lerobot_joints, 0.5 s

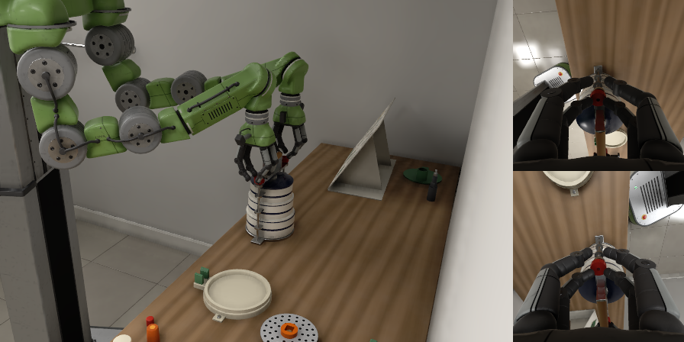R joints -19 4 81 32 113 155 -20, 531 -40 218, 2 0 -100, -89 46 -2, 15, tips 18 -16 147, 18 15 146, -18 16 147, -18 -15 146. L joints -5 24 65 21 124 143 -79, 616 153 217, 0 0 -100, 89 -46 0, 15, tips 19 15 147, 18 -15 147, -18 -16 147, -18 15 146. Torso joints 746. Base. Camera 576 -1200 724, -4 92 -39, 100 5 3
{"right_j1.pos": -19.4, "right_j2.pos": 4.0, "right_j3.pos": 80.8, "right_j4.pos": 31.8, "right_j5.pos": 113.3, "right_j6.pos": 155.4, "right_j7.pos": -20.1, "right_grip.pos": 12, "right_thumb_x.pos": 18.3, "right_thumb_y.pos": -15.6, "right_thumb_z.pos": 146.5, "right_index_x.pos": 18.4, "right_index_y.pos": 15.0, "right_index_z.pos": 146.2, "right_middle_x.pos": -18.4, "right_middle_y.pos": 15.6, "right_middle_z.pos": 146.9, "right_ring_x.pos": -18.4, "right_ring_y.pos": -14.8, "right_ring_z.pos": 145.8, "left_j1.pos": -4.8, "left_j2.pos": 24.3, "left_j3.pos": 65.2, "left_j4.pos": 21.3, "left_j5.pos": 123.6, "left_j6.pos": 143.4, "left_j7.pos": -79.4, "left_grip.pos": 12, "left_thumb_x.pos": 18.7, "left_thumb_y.pos": 15.5, "left_thumb_z.pos": 146.8, "left_index_x.pos": 18.4, "left_index_y.pos": -15.3, "left_index_z.pos": 146.7, "left_middle_x.pos": -18.4, "left_middle_y.pos": -16.1, "left_middle_z.pos": 146.9, "left_ring_x.pos": -18.4, "left_ring_y.pos": 15.2, "left_ring_z.pos": 146.2, "t1.pos": 746.5, "forward.pos": 0.0, "left.pos": 0.0, "turn_left.pos": 0.0}

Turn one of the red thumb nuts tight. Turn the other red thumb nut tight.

{"right_j1.pos": -21.7, "right_j2.pos": 4.4, "right_j3.pos": 77.2, "right_j4.pos": 37.2, "right_j5.pos": 103.4, "right_j6.pos": 165.8, "right_j7.pos": 34.8, "right_grip.pos": 12, "right_thumb_x.pos": 18.1, "right_thumb_y.pos": -15.3, "right_thumb_z.pos": 146.8, "right_index_x.pos": 18.4, "right_index_y.pos": 15.3, "right_index_z.pos": 146.3, "right_middle_x.pos": -18.4, "right_middle_y.pos": 15.6, "right_middle_z.pos": 146.2, "right_ring_x.pos": -18.4, "right_ring_y.pos": -16.2, "right_ring_z.pos": 147.8, "left_j1.pos": -6.3, "left_j2.pos": 28.2, "left_j3.pos": 64.9, "left_j4.pos": 15.1, "left_j5.pos": 127.2, "left_j6.pos": 138.4, "left_j7.pos": -136.0, "left_grip.pos": 12, "left_thumb_x.pos": 18.7, "left_thumb_y.pos": 16.2, "left_thumb_z.pos": 146.8, "left_index_x.pos": 18.4, "left_index_y.pos": -15.2, "left_index_z.pos": 146.3, "left_middle_x.pos": -18.4, "left_middle_y.pos": -14.9, "left_middle_z.pos": 147.2, "left_ring_x.pos": -18.4, "left_ring_y.pos": 16.2, "left_ring_z.pos": 146.9, "t1.pos": 745.1, "forward.pos": 0.0, "left.pos": -0.1, "turn_left.pos": 0.0}
